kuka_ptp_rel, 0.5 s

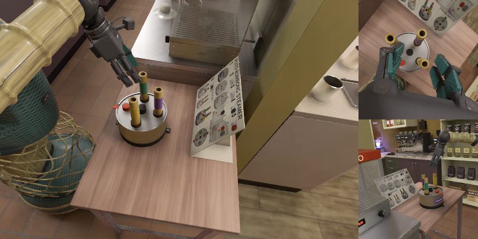R joints 134 45 84 120 108 85 61, 594 -88 341, 40 10 -91, 25 -97 0, 67. Torso joints 460. Camera 710 -580 756, 7 61 -79, 100 1 10

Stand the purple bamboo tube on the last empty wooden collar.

END
